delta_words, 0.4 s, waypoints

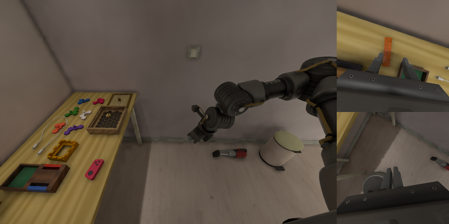R 106 495 370, -29 91 30, 72 0 69, 6. L -788 587 156, -44 90 -2, -5 0 100, 52. Base. Camera 698, 0 67 74, 100 0 0

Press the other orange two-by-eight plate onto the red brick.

R right 0 open 2 L left 11 down 58 near 17 ccw 7 B500500500
